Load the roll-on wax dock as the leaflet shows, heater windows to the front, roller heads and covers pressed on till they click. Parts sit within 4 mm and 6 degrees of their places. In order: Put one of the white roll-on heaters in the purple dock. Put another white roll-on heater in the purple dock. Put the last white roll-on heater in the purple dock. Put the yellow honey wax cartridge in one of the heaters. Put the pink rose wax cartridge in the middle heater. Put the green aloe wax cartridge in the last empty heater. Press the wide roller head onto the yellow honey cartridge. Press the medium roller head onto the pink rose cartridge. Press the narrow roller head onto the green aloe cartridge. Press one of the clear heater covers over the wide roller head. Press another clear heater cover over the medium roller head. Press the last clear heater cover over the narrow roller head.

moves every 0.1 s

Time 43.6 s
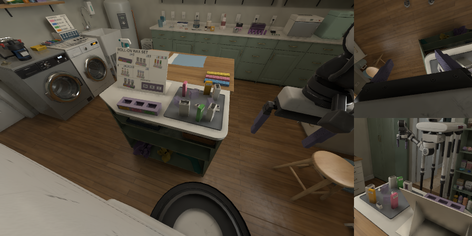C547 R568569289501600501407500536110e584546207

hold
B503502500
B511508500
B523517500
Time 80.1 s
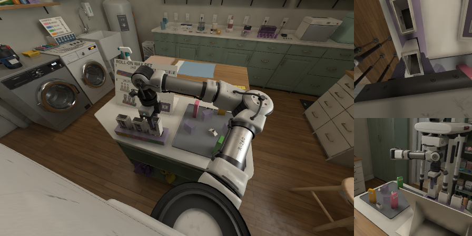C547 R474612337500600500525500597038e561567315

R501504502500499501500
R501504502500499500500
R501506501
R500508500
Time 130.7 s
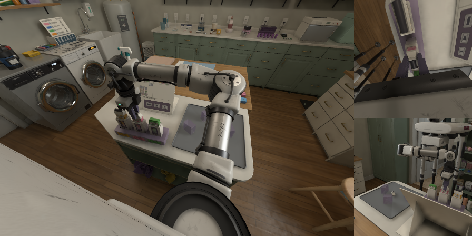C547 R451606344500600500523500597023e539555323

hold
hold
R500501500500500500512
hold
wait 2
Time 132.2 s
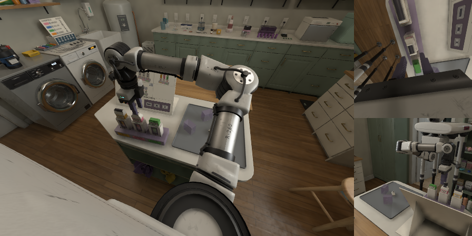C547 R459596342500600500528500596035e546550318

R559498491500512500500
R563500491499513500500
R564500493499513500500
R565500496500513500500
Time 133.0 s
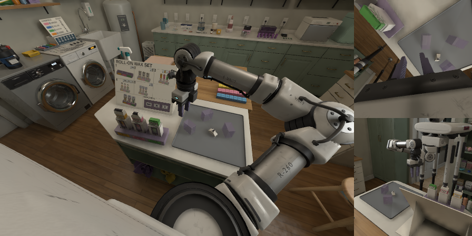C547 R512596339499600501561500579035e583556286

R564525506500513500500e522502456
R564534508500513499500
R564541510500512499500
R556543511500511499500
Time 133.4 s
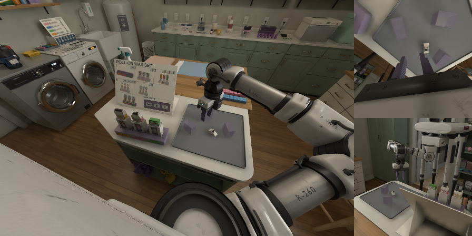C547 R539609342500600500575500566035e592561270

R543540509500509500500
R527530506501505500500
R513518503501502499500
R503508502
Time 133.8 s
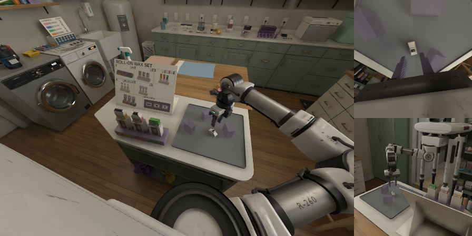C547 R552622345499600500580500559035e595568265

R499503501
hold
hold
R499505499
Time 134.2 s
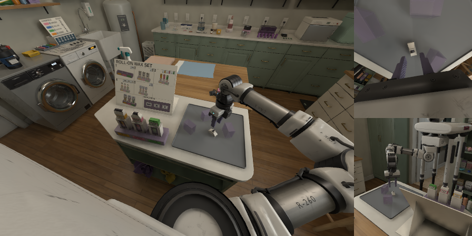C547 R551623345500600501580500559035e595568265

R499510498
R499520497500499500500
R500529498
R500534499
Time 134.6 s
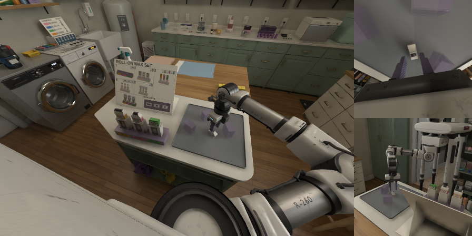C547 R551633344500600500580500560035e595572265

R500532499
R500524500
R500515500
R500507500
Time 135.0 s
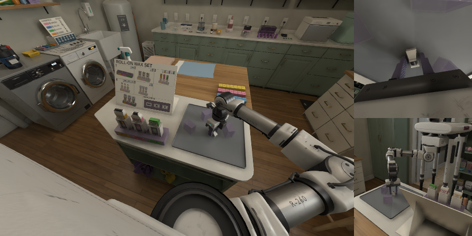C547 R551642344500600501580500560035e595577265

hold
hold
R500500500499500500500
hold
hold
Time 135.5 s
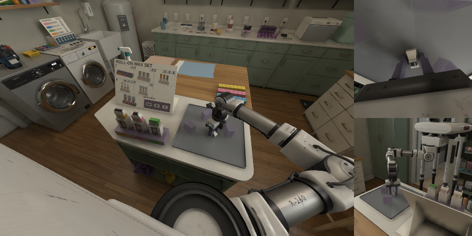C547 R551642344500600500580500560035e595577265

R500500500500500500477
hold
hold
hold
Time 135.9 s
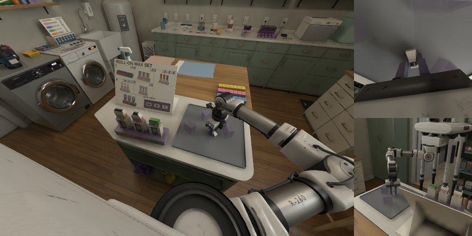C547 R551642344500600500580500560024e595577265

hold
hold
R500499500
R496496498500499500500
R489490496500497500500
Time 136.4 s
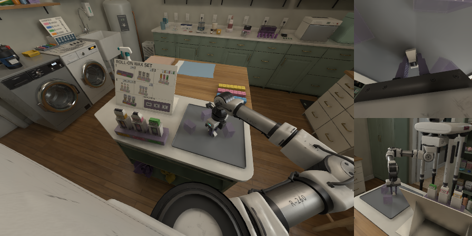C547 R550641344500600500579500561023e595577265

R474476491500493500500
R458462487500490500500
R446452485500487500500e491478520
R440448486500485500500
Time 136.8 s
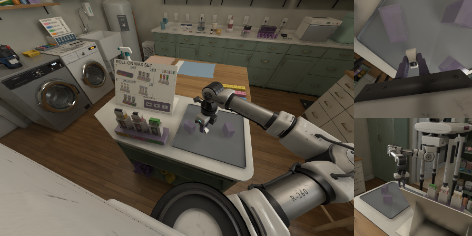C547 R532624338501600501569499573023e593570270

R438446488499484501500
R437447491499485501500
R436455495499485501500
R435467498500484500500
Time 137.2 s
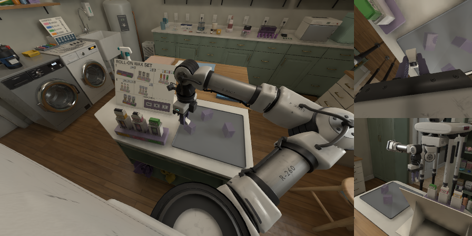C547 R506604335500600500551500586023e584558285

R436481502500484500500
R437492504500485501500
R442498507500486501500
R450500508500488501500
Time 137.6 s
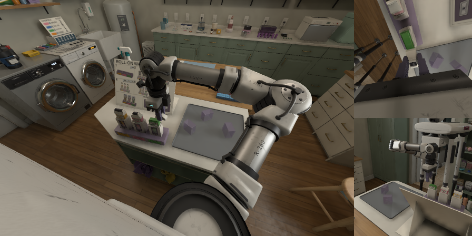C547 R481601336501600500531500595023e567552304

R466501506500492500500
R482501503501496500500
R494504502
R499506501500499501500
